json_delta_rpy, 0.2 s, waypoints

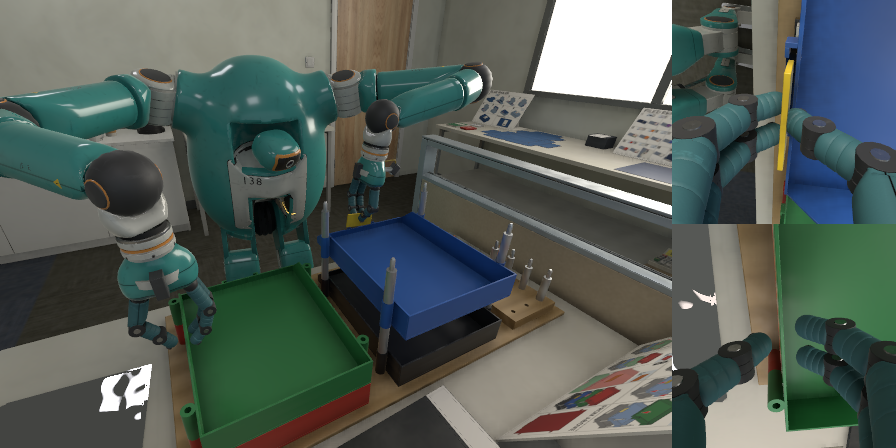R 546 -206 150, 0 7 -100, -13 99 7, 15, tips 0 -17 145, 12 15 146, -12 16 147. L 291 189 167, -8 -12 -99, 99 12 -9, 0, tips 0 8 145, 12 -6 146, -12 -7 146. Base. Camera 947 -125 516, -83 32 -46, 35 94 2

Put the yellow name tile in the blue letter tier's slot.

{"right": {"position": {"x": -0.2, "y": 0.4, "z": 0.5}, "rotation": {"roll": -0.2, "pitch": 0.2, "yaw": -0.5}, "grip": 0.13, "thumb": {"thumb_x": 0.0, "thumb_y": -0.1, "thumb_z": 0.0}, "index": {"index_x": 0.0, "index_y": 0.1, "index_z": -0.1}, "middle": {"middle_x": 0.0, "middle_y": 0.1, "middle_z": 0.0}}, "left": {"position": {"x": 1.9, "y": -0.2, "z": -0.1}, "grip": 0.01, "thumb": {"thumb_x": 0.0, "thumb_y": -24.9, "thumb_z": -15.8}, "index": {"index_x": 0.0, "index_y": 20.4, "index_z": -10.5}, "middle": {"middle_x": 0.0, "middle_y": 18.3, "middle_z": -10.1}}, "base": {"forward": 0.1, "left": 0.1, "turn_left": 0.0}}
